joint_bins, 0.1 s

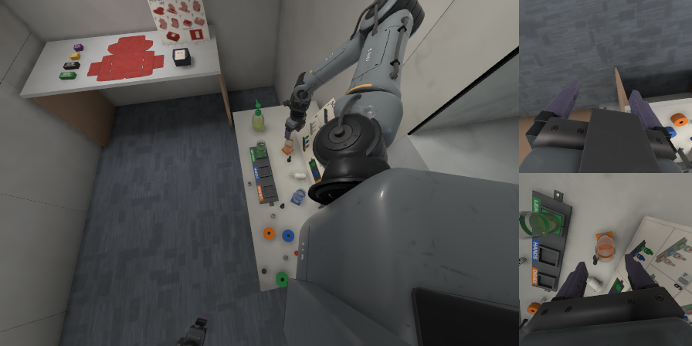R joints 51 110 -111 102 -31 2 -62, 99 -642 176, 0 0 -100, -61 -79 0, 68. L joints -20 2 -3 122 3 -103 1, 314 235 166, 0 0 -100, 0 -100 0, 94. Torso joints 613. Base. Head -80 66. Camera 170 -58 923, 7 -40 -91, -98 -18 0

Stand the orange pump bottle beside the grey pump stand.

128 128 128 128 128 128 128 184 128 128 128 128 128 128 128 255 128 128 128 128 128 128
